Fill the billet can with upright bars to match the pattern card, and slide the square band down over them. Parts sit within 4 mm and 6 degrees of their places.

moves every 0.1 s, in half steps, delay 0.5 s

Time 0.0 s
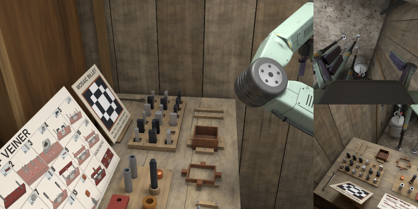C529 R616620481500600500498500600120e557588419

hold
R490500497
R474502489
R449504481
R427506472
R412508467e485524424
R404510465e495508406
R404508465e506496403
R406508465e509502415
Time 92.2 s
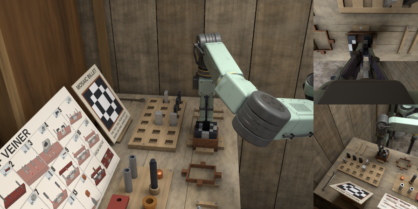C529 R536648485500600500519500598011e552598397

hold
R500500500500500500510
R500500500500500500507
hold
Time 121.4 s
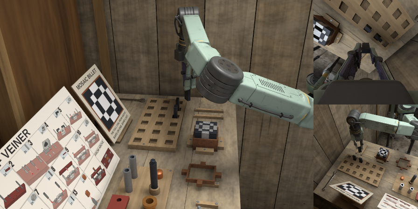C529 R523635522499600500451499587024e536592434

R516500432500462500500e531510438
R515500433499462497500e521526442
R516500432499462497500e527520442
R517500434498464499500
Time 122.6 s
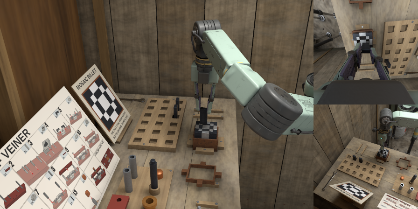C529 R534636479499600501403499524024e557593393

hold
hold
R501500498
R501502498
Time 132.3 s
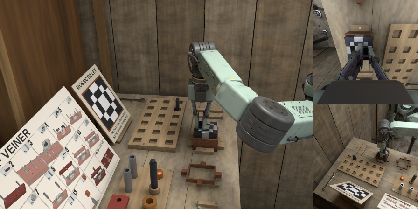C529 R531652481500600500402500519011e553600394

R500496500
R500488500
R495484515500500500505
R487486540
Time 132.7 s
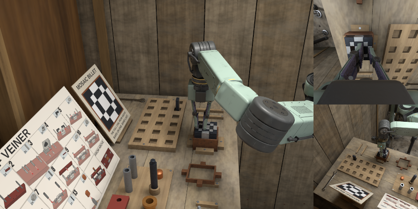C529 R531652481500600500402500519018e553600394

R478488568
R472492587
R468496599
R467498603
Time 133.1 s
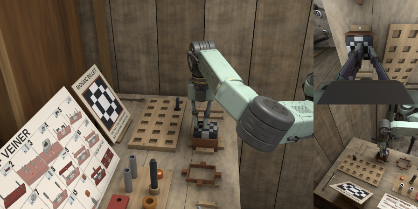C529 R531650481500600500402500519018e553600394

R467500603
R466500605
R465502600
R468502593
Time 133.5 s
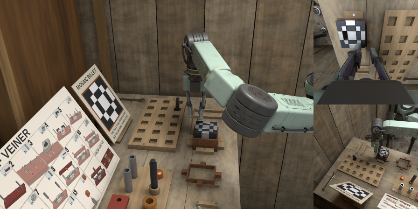C529 R527648494501600500402501519023e546596406

R475506578
R481510557
R488510532
R493510516
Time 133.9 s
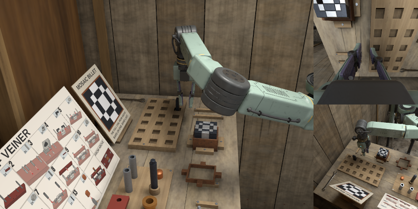C529 R520648515501600500402501519023e537595427

R498508508
hold
hold
hold
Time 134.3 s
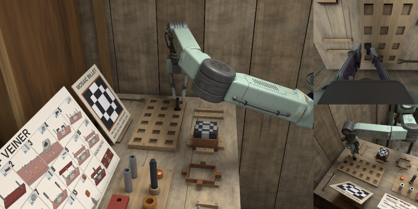C529 R515649532501600499402501519023e533596444

hold
hold
R500510500500498500500
R501520498500498500495
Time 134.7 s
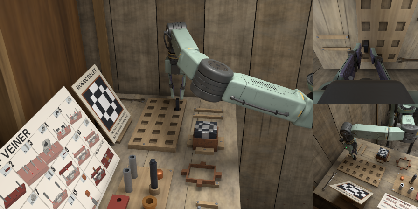C529 R514650534500600500402500519023e533597446

R501520498
R500512500
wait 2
R500500500500500500481
hold
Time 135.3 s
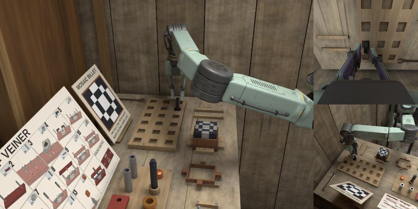C529 R514652534500600500402500518023e532598446

hold
hold
hold
hold
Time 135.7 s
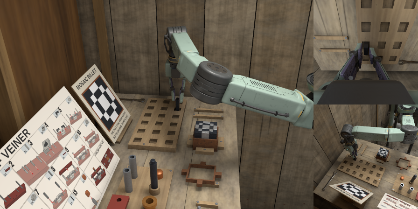C529 R514654534500600500402500518018e532599446

R500498500
R500488500
R500470500
R501444496
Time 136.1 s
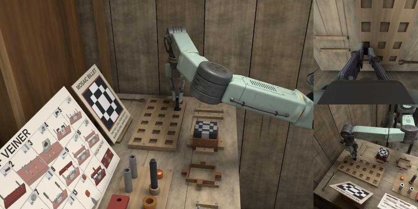C529 R514654534500600500402500518012e532599446

R506424489
R514424471
R524440451
R536464430e510504432
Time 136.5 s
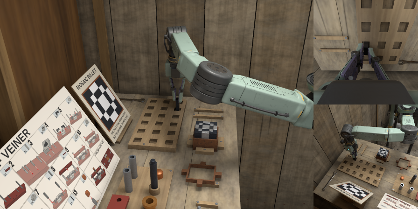C529 R514653534500600500402500518011e532598446

R544482411e510520413
R547496402
R551500397
R551500397
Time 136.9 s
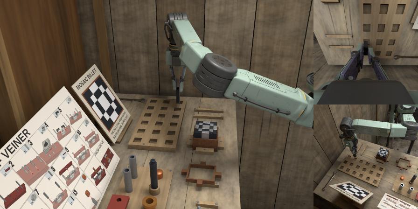C529 R516640531500600500402500518011e535592444

R551500397
R551502397e557504403
R549504402e561504409
R538506422e550510430
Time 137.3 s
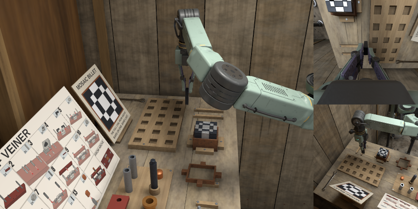C529 R524635514499600501402499518011e538593426

R525508449e531514456
R513510473499502497500
R507510485
hold
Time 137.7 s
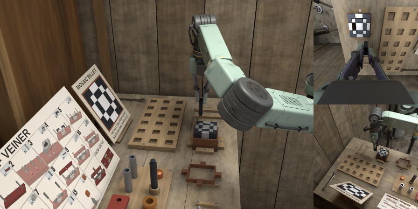C529 R534635492499600501402499518011e547595405

R501502498
R500500500
hold
hold
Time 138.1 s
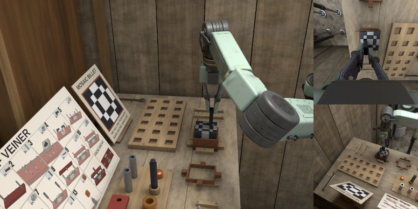C529 R540636480500600500402500519011e555597393

R498502499
R498504499
R500506500
R500510500
R500518500
R500528500
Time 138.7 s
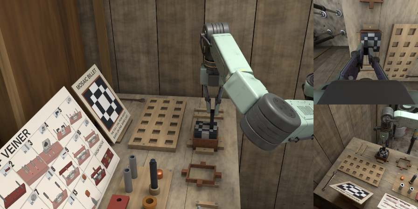C529 R540637479500600500402500519011e555598393

R500532500
R500534500
R500538500
R500538500
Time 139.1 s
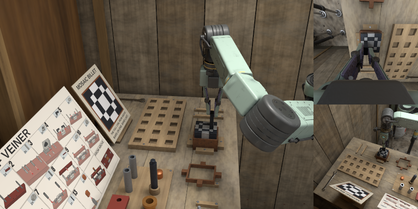C529 R540639479500600500402500519011e555599392

R500526500
R500514500
hold
hold
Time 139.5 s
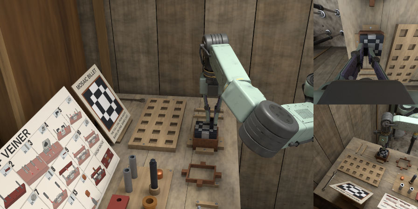C529 R540647479500600500402500519011e555602392

hold
R500500500498500499510
R500500500498500499507
R500500500500500500500
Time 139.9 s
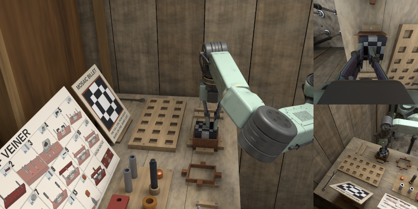C529 R540652479500600500402500519011e554604391

hold
R500496500
R500488500
R495482484500500500540
R488480454498500499540
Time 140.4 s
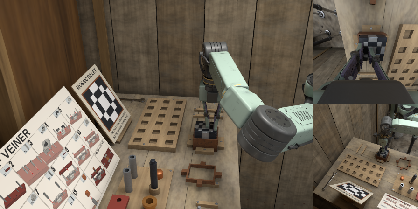C529 R540652479501600499402501519016e554604391

R478482426496502499540e548500457
R470488404494502500540e569484449
R467494395491502501540e573488450
R465498388491502501540e577484456
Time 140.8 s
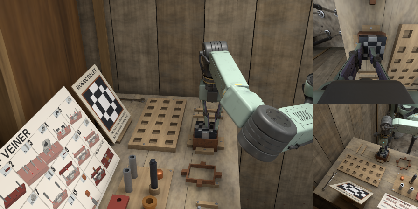C529 R540651479500600500402500519018e554604391

R466504392492502499540e572482465
R468508399492500499540e558494471
R473524414492502499534
R479542428493502502500e532522479
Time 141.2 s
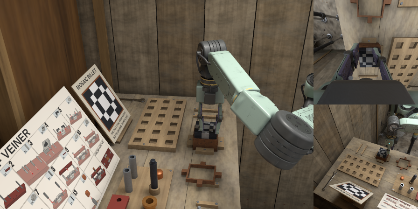C529 R535647465501600498402501520041e563603383

R486552451493502502500e529500488
R492552472e520488496
R498540487e509494499
R499526496
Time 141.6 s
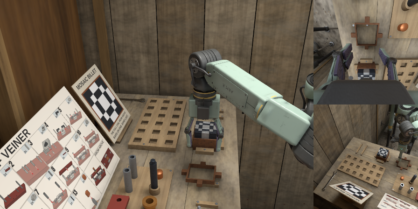C529 R528647443501600492402502521077e578601374

R501514498
hold
hold
hold
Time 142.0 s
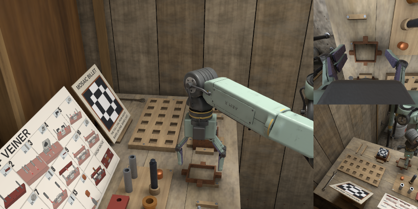C529 R525657431500599488402503522102e584603371

hold
hold
R501510498498500499500
R501520496
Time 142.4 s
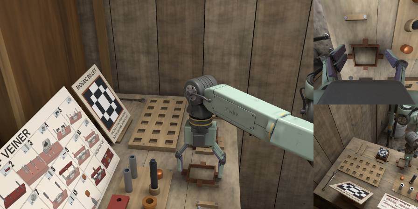C529 R525661431500599488402502522102e585604370

R501526496
R501524496
R501518496
R499512497
hold
R500502500
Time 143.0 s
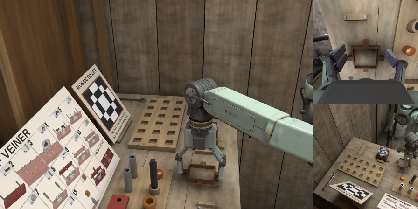C529 R525664430500599487402503522102e584604370

R500500500499500502460
R500500500500500500460
R500500500500500500460
R500500500500500500460
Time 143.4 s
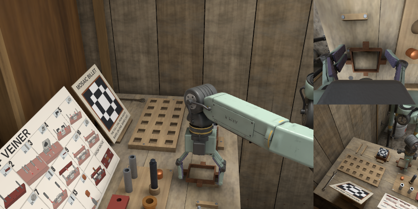C529 R525667430500599487402503522102e585606370

R500500500500500500460
R500500500500500500460
R500500500500500500490
R500500500500500500490
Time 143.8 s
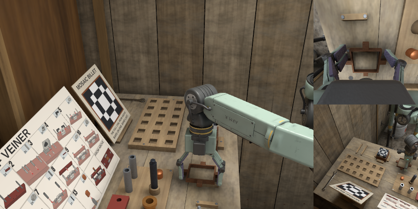C529 R525667430500599487402503522095e585606370

R500498500500500500490
R500490500
R499478502
R501458503502500501500
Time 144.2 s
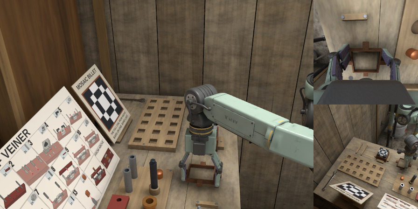C529 R525667430500599487402503522084e585606370

R502442507
R503436516504498499500
R505438531504498499500
R509452545504498499500
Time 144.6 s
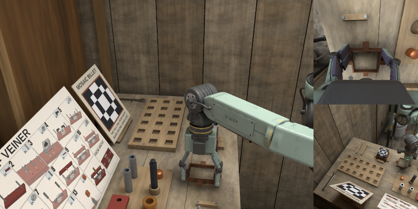C529 R525666430500599487402503522084e585606370

R512466559506500500500
R516480575506500500500
R516490585508498501500
R517498590509498499500
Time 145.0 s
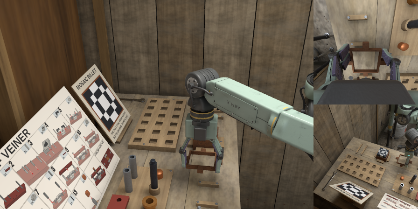C529 R525654432500599489402502521083e585601371

R519500590509498499500
R518500586506498500500e441512531
R517502583508498501500e436524534
R511508563
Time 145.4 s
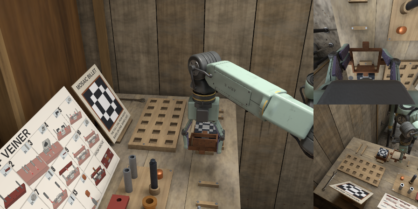C529 R528648446499600492402501521083e580597375

R508512540504500499500
R504512520
R501510509
hold
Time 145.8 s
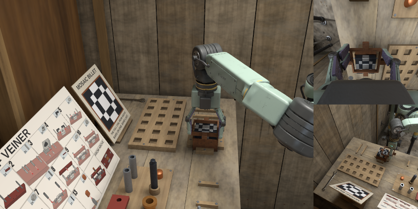C529 R532648464500600497402500519083e569595382

hold
hold
R500500500
hold
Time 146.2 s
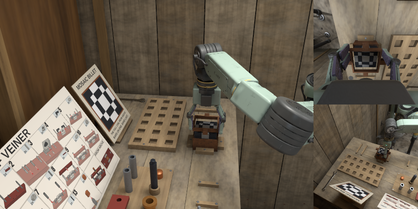C529 R534651472500600499402500519083e562597387

hold
hold
R501500498
R501502498
R500506500
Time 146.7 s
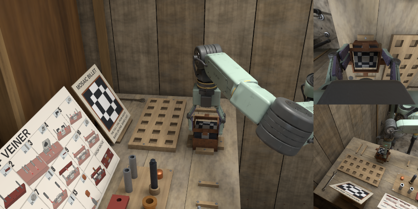C529 R534651472500600499402500519083e562597387

R500510500
R500514500
R500518500
R500518500
R500518500
R500512500
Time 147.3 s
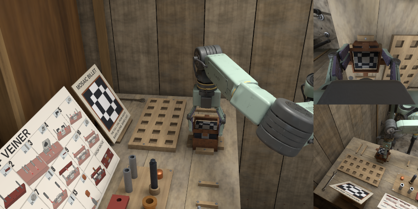C529 R534652472500600499402500519083e562598387

R500506500
R500502500
hold
hold
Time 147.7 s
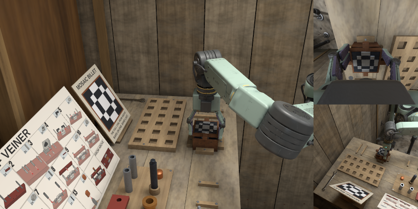C529 R534656472500600499402500519083e561599386

R500502500500500500518
hold
hold
hold
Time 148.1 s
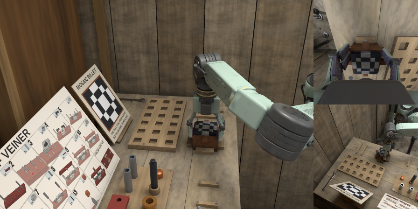C529 R534658472500600499402500519083e561600386

hold
hold
R500494500
R502482501
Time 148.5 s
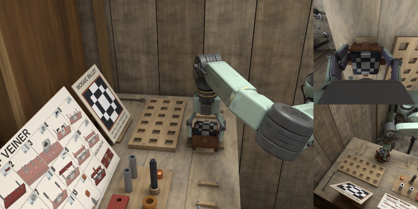C529 R534658472499600499402499519091e561600386

R500464500500500500518
R500444500
R503428499
R506420500
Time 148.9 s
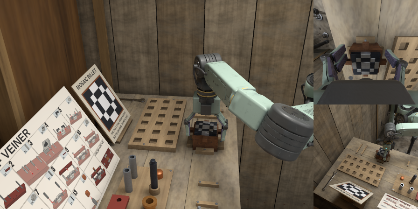C529 R534658472500600499402500519102e561600386

R513422498
R525426495
R527442494
R525460495501500498500
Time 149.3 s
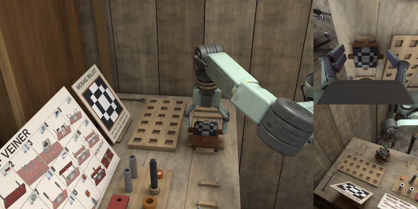C529 R534649472499600500402500519109e562597387

R518474497
R513484498
R507492498
hold
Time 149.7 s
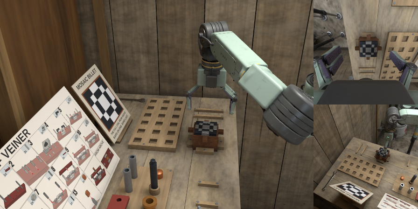C529 R538633471499600500402499519120e565591387

hold
R500500500
hold
hold
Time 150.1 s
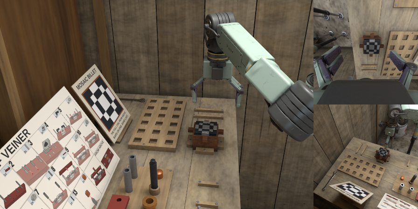C529 R541628471500600500402500519120e568589387

hold
hold
hold
hold
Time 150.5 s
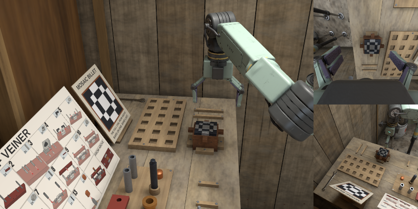C529 R541628471500600500402500519120e568588387

hold
hold
hold
hold
